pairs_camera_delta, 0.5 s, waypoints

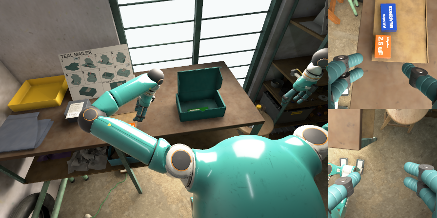R 600 -36 807, 5 64 77, 96 -24 14, 60, tips 0 -39 145, 12 38 146, -12 38 146. L -134 25 859, -43 68 60, -15 -71 69, 54, tips 0 36 145, 12 -35 147, -12 -35 147. Base. Camera 1562, -7 -69 -72

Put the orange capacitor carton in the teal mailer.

R: position x=+0 y=+0 z=+0 rotation rx=+0.1 ry=+0.1 rz=-0.1 grip=+1 index index_x=+0 index_y=+0 index_z=+0 middle middle_x=+0 middle_y=+0 middle_z=+1 | L: position x=-44 y=+58 z=+50 rotation rx=+0.0 ry=+0.7 rz=+0.8 grip=+1 thumb thumb_x=+0 thumb_y=+0 thumb_z=+0 index index_x=+0 index_y=-1 index_z=+0 middle middle_x=+0 middle_y=+0 middle_z=+0 | base forward=+0 left=+0 turn_left=+0.0
